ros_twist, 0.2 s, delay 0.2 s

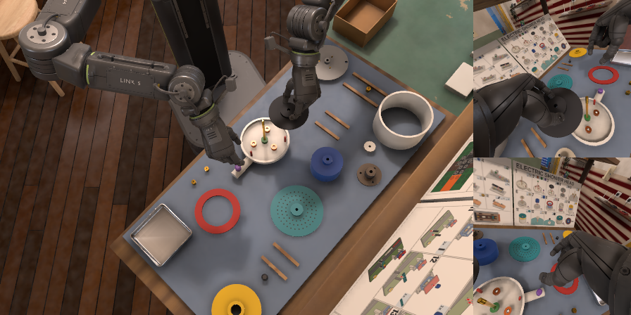R 623 -120 1039, 11 35 -93, 95 -30 0, 24, tips 12 14 104, 12 65 105, 6 36 63, -8 34 55, -18 33 50. L 578 34 1030, -5 -37 -93, -99 15 0, 19, tips 13 -18 105, 13 -62 105, 5 -37 56, -8 -33 51, -18 -33 46. Base. Camera 983 -206 1904, -37 8 -92, 45 89 -11

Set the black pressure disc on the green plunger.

right_twist: {linear: {x: 0.000, y: -0.002, z: 0.000}, angular: {x: 0.00, y: 0.00, z: 0.00}}
right_gripper: {position: 0.024}
right_thumb: {thumb_x: 0.000, thumb_y: 0.000, thumb_z: 0.000}
right_index: {index_x: 0.000, index_y: 0.000, index_z: 0.000}
right_middle: {middle_x: 0.000, middle_y: 0.000, middle_z: 0.000}
right_ring: {ring_x: 0.000, ring_y: 0.000, ring_z: 0.000}
right_little: {little_x: 0.000, little_y: 0.000, little_z: 0.000}
left_twist: {linear: {x: -0.015, y: -0.089, z: -0.046}, angular: {x: 0.00, y: 0.00, z: 0.00}}
left_gripper: {position: 0.004}
left_thumb: {thumb_x: 0.000, thumb_y: 0.000, thumb_z: 0.000}
left_index: {index_x: 0.000, index_y: 0.000, index_z: 0.000}
left_middle: {middle_x: 0.000, middle_y: 0.000, middle_z: 0.000}
left_ring: {ring_x: 0.000, ring_y: 0.000, ring_z: 0.000}
left_little: {little_x: 0.000, little_y: 0.000, little_z: 0.000}
cmd_vel: {linear: {x: 0.000, y: 0.000}, angular: {z: 0.00}}
